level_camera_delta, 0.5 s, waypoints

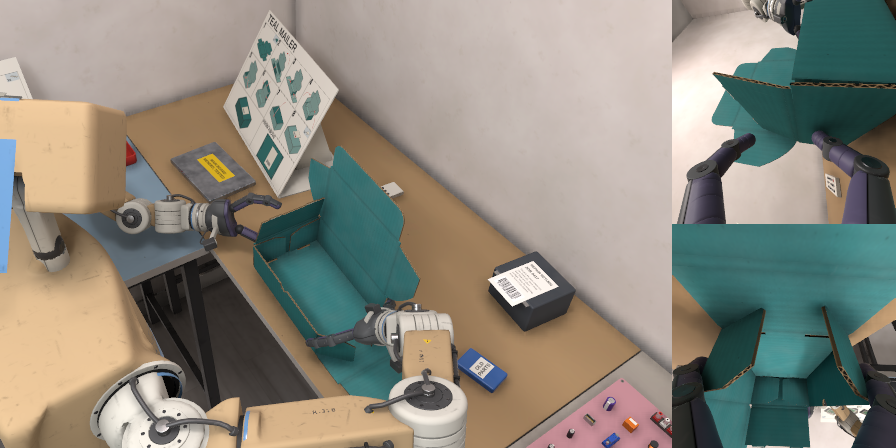R 52 975 769, -42 67 61, -82 0 -57, 126, tips 0 -88 137, 0 87 137. L -93 902 968, 97 -14 -18, 14 99 -1, 65, tips 0 40 145, 0 -41 147. Base. Camera 1019, 2 68 73, 100 -3 0

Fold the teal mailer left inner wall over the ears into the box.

R497500504499500500500t500514507i500476509 L506515495499501503499t500500501i500502500
